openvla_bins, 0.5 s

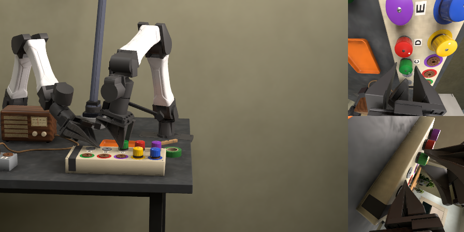R -245 94 1845, 61 58 -53, 59 -79 -18, 0. L -157 83 1830, -24 92 30, -28 23 -93, 44. Camera 618, 2 -97 -25

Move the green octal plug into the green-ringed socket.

128 128 128 128 128 128 0 127 133 128 128 128 128 151
